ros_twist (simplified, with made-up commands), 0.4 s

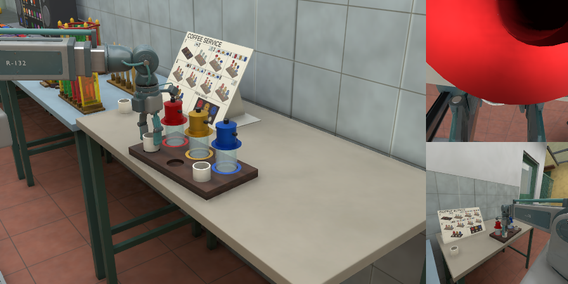R 501 -207 63, 0 0 -100, 20 -98 0, 45. Base. Camera -68 -1295 585, 54 74 -41, 81 -59 -2

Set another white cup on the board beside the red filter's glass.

twist: {linear: {x: 0.000, y: 0.000, z: -0.020}, angular: {x: -0.02, y: 0.00, z: 0.00}}
gripper: {position: 0.056}
cmd_vel: {linear: {x: 0.000, y: 0.000}, angular: {z: 0.000}}
